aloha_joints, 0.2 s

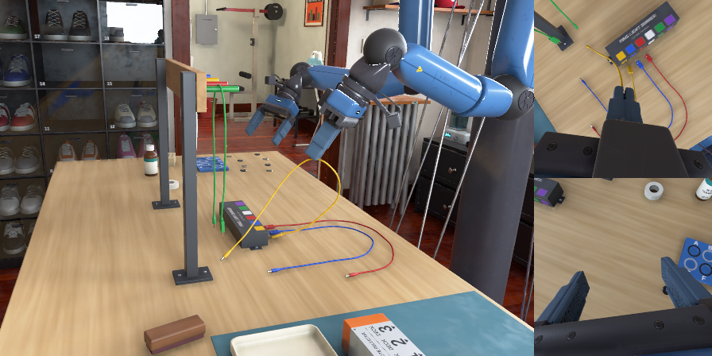R joints 27 -12 108 33 -69 116, 466 -285 131, 61 26 -75, 50 -86 11, 94. L joints 2 -2 115 14 -85 -47, 510 179 196, 45 -22 -86, -69 -70 -18, 1. Torso joints 761. Base. Camera 877 984 407, -31 -91 -29, -95 31 3
[0.037, -0.043, 2.009, 0.237, -1.491, -0.818, 0.02, 0.470, -0.214, 1.885, 0.574, -1.208, 2.026, 1.00, 0.761, 0.000, 0.000, 0.000]

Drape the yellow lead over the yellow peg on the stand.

[-0.009, 0.039, 2.062, 0.224, -1.614, -0.853, 0.00, 0.470, -0.214, 1.884, 0.574, -1.208, 2.026, 1.00, 0.761, 0.000, 0.000, 0.000]
